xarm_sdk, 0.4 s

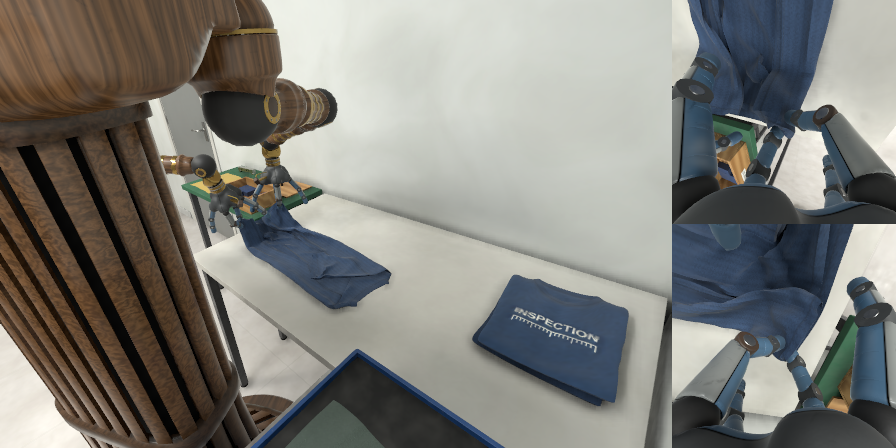R 743 114 111, -4 1 -100, 84 55 -3, 0, tips 0 -11 177, 116 0 177, 1 6 179, -115 0 177. L 569 201 108, 33 -7 -94, -88 -38 -28, 0, tips 0 14 177, 116 0 177, -1 -6 179, -116 0 177. Base. Camera -422 -579 694, 83 31 -47, 31 -95 -8
right.set_servo_cartesian([742.8, 113.6, 111.2, -178.3, -1.5, 123.2])
right.set_gripper_position(0)
right.move_thumb(0.0, -10.8, 177.5)
right.move_index(115.5, 0.0, 177.3)
right.move_middle(0.8, 6.0, 179.2)
right.move_ring(-115.3, 0.0, 177.3)
left.set_servo_cartesian([569.4, 201.4, 107.8, -163.6, -11.0, -69.6])
left.set_gripper_position(2)
left.move_thumb(0.0, 14.3, 177.0)
left.move_index(115.7, 0.0, 177.3)
left.move_middle(-0.8, -5.7, 179.2)
left.move_ring(-115.6, 0.0, 177.2)
base.move(0.0, 0.0, 0.0)

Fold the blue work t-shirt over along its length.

right.set_servo_cartesian([725.6, 79.1, 157.7, -178.1, -4.5, 122.2])
right.set_gripper_position(1)
right.move_thumb(0.0, 9.8, 163.9)
right.move_index(115.3, 0.0, 177.5)
right.move_middle(0.2, -27.6, 152.9)
right.move_ring(-115.2, 0.0, 177.4)
left.set_servo_cartesian([551.6, 168.0, 154.3, -171.3, -12.3, -64.4])
left.set_gripper_position(0)
left.move_thumb(0.0, -5.6, 163.7)
left.move_index(116.3, 0.0, 177.1)
left.move_middle(0.4, 28.3, 152.3)
left.move_ring(-116.1, 0.0, 176.4)
